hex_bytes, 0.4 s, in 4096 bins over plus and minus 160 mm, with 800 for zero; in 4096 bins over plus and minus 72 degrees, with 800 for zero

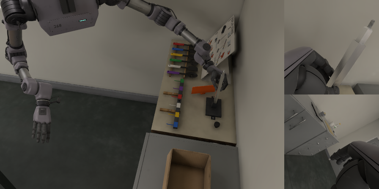R -495 1033 721, -23 85 -47, 42 -35 -84, 96, tips 15 -12 123, 26 105 124, 5 106 125, -16 106 122, -40 102 103. L 410 987 987, -13 49 -86, -98 3 17, 10, tips 15 -37 122, 22 -62 125, 5 -61 124, -12 -43 56, -28 -40 51. Base. Camera 1148, -1 72 69, 100 1 0

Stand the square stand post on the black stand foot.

80080080080080080000080080080080080080080080080080080080080080080071D7FE886800800800FFF800800800800800800800800800800800800800800800800800800
